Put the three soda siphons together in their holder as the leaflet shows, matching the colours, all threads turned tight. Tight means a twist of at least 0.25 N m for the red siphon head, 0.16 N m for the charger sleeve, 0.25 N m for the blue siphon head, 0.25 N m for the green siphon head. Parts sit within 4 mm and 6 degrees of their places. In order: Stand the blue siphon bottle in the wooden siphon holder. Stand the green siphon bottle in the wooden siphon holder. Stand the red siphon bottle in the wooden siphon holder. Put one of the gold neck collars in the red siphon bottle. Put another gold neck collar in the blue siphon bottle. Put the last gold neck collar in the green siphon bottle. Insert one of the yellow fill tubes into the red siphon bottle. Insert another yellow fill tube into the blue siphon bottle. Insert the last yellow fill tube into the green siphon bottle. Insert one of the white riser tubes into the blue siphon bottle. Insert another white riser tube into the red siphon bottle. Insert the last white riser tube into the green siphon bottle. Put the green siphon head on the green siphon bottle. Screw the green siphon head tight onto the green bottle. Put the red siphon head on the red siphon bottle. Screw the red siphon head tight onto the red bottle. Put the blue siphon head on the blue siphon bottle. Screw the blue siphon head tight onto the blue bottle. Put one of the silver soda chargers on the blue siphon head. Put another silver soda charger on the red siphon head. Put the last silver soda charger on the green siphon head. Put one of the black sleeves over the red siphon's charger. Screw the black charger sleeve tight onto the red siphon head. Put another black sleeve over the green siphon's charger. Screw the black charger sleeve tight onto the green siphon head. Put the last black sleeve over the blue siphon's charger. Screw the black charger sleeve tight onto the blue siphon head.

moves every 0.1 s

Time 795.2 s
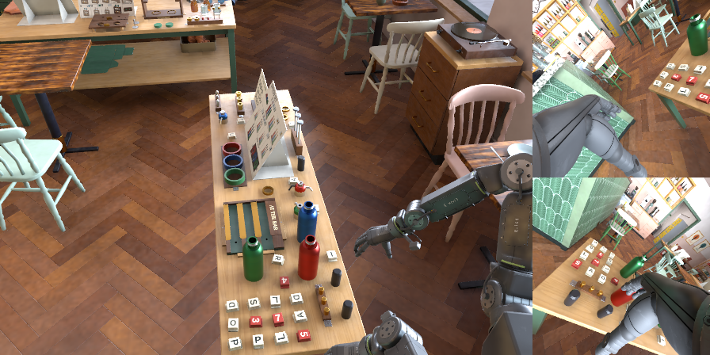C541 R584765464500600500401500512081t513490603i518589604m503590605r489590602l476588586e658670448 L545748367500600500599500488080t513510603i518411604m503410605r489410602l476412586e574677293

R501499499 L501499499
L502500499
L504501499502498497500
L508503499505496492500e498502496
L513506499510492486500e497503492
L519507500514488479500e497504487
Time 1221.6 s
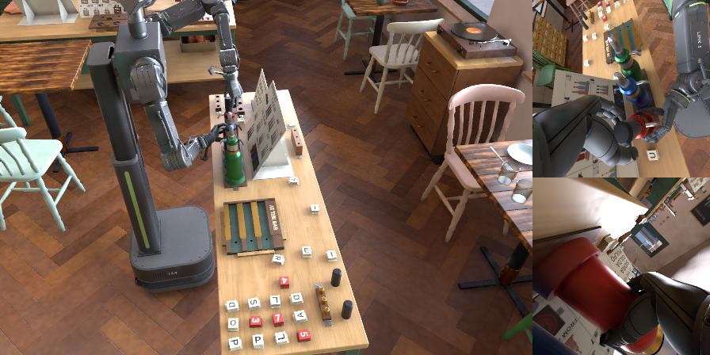C541 R458797668599500511489500599065t513501605i518579605m503579605r489580602l477579590e412758575 L458752668468588535441452565043t513488604i520433605m505432605r491466556l482467550e441665730

L502499503500419499500
L501500504500419499500e498495501
L500500504500419499500e499498501
L499500504500419499500e500498499
L498499504500419499500
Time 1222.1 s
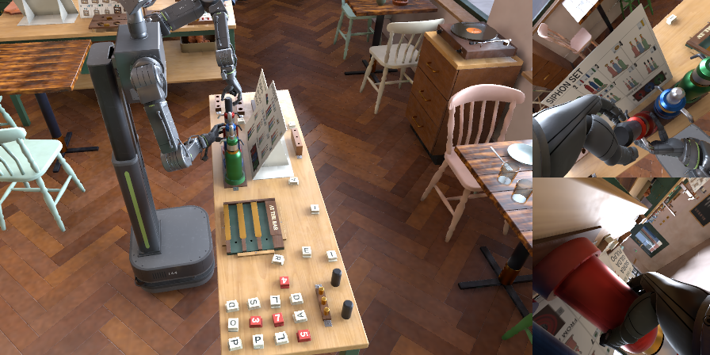C541 R458797668599500511489500599065t513501605i518579605m503579605r489580602l477579590e412758575 L458752668454588487415453476043t513488604i520433605m505432605r491466556l482467550e440662731

L497499504500419499500e502505500
L496499504501419500500e503508500
L495500503501419500500m500501500e504508497
L496500502501429500500t500495500i500505500m500505500e503501493
L494500499501444501500m500505500e498476474
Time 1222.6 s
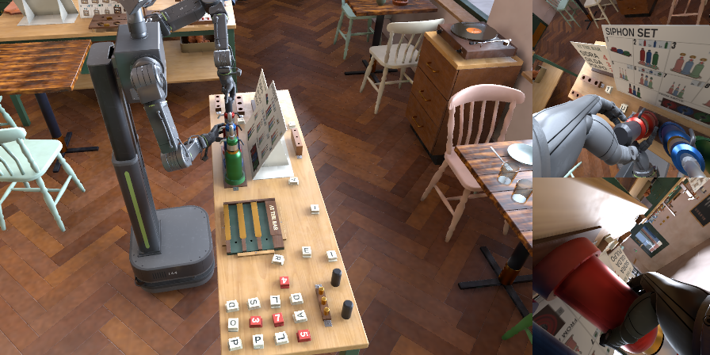C541 R458797668599500511489500599065t513501605i518579605m503579605r489580602l477579590e412758575 L458752668489588454479453414038t513486604i520435605m505435605r491466556l482467550e441664730

L495500499501457501500t500495500i500505500m500505500e487443442
L497499500501465500500t500499500i500501500m500501500e479433427
L500498501501475498500t500493499i499504499m500504499r500500499e480449440
L502498502t501484497i499508499m499508498r500500497l501500498
Lt502483497
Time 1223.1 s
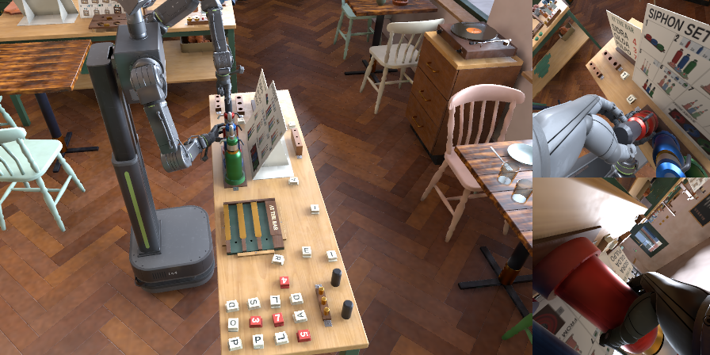C541 R458797668599500511489499599065t513501605i517578605m503579605r489579602l477579590e412758575 L458752668507589454513454412033t512484604i520438605m505437605r491466554l482467549e436645709

L501499503500498500500t502485497
Rt500524499m501494500r500496501l500498501 Lt502485497i499508498m500510497r500500498l501500498
Lt503483496i499509498m500511497r500500498
Lt503486497i499508498m500510497r500500498l500500498
Lr500500498l500500498
L499499500499502500500r500500498
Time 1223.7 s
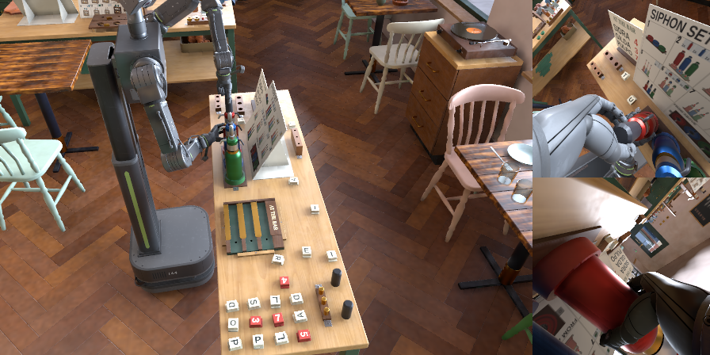C541 R459797668599500511489500599065t513501605i518578605m504579605r489580603l477579590e412758575 L458752668507589454514454412033t512483604i519439605m505437606r492466551l482467546e435645708

L499499500499515500500e505508516
L500499500499533500500t502485497i500507499r500499498l500499499e510521534
L502499500499553500500e514537553
L503499499499566500500t500483496i499509498m500510497l500499499e515553562
L505500499499574499500t500481495i499510498m500511497r500499499l500499499
